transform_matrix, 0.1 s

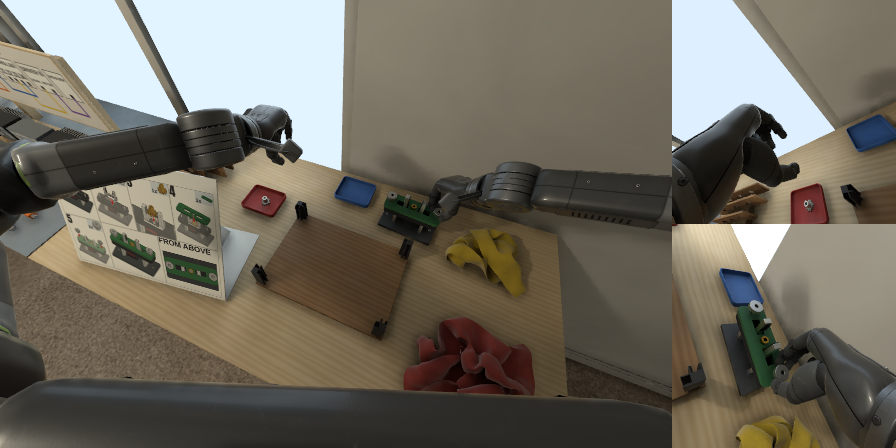R 471 -241 100, 0 -1 -100, 96 29 -1, 19, tips 15 30 125, 24 63 126, 6 65 125, -10 40 66, -21 39 60. L 515 129 252, 35 -6 -93, -91 21 -36, 26, tips 15 -18 125, 15 -75 126, 6 -43 74, -10 -40 66, -21 -39 60. Base. Head 2 55. Camera 69 2 624, 56 2 -83, 4 -100 0
right matrix: -0.292 0.957 -0.005 0.471 0.957 0.292 -0.008 -0.241 -0.007 -0.007 -1.000 0.100; gripper: 0.019; thumb: 0.015 0.030 0.125; index: 0.024 0.063 0.126; middle: 0.006 0.065 0.125; ring: -0.010 0.040 0.066; little: -0.021 0.039 0.060
left matrix: -0.218 -0.909 0.355 0.515 -0.976 0.208 -0.064 0.129 -0.015 -0.360 -0.933 0.252; gripper: 0.026; thumb: 0.015 -0.018 0.125; index: 0.015 -0.075 0.126; middle: 0.006 -0.043 0.074; ring: -0.010 -0.040 0.066; little: -0.021 -0.039 0.060
base: 0.000 0.000 0.000
head: 0.036 0.961

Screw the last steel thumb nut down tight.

right matrix: 0.035 0.999 -0.004 0.472 0.999 -0.035 -0.002 -0.241 -0.002 -0.004 -1.000 0.100; gripper: 0.004; thumb: 0.015 0.036 0.123; index: 0.023 0.059 0.124; middle: 0.006 0.063 0.124; ring: -0.010 0.040 0.064; little: -0.021 0.039 0.058
left matrix: -0.217 -0.909 0.355 0.515 -0.976 0.208 -0.065 0.129 -0.014 -0.361 -0.932 0.252; middle: 0.006 -0.043 0.073; ring: -0.010 -0.040 0.065
